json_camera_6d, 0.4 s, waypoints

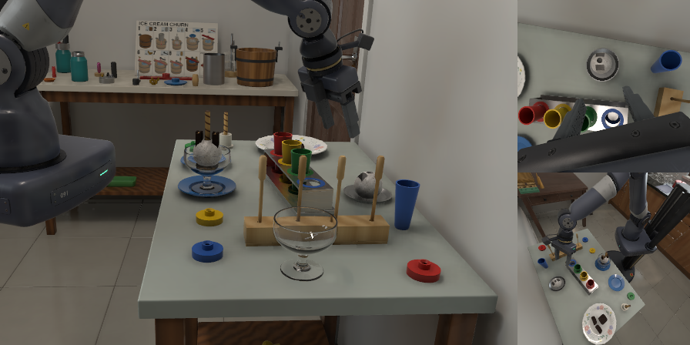R 154 -88 977, 31 79 53, 56 31 -77, 60. Camera 395, 4 -94 -33
{"arm": {"position": [0.154, -0.088, 0.977], "rotation": [0.771, -0.534, 0.346, 0.558, 0.306, -0.771], "gripper": 0.060}}

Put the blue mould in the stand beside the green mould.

{"arm": {"position": [0.251, -0.014, 0.904], "rotation": [0.921, -0.389, 0.019, 0.163, 0.340, -0.926], "gripper": 0.060}}
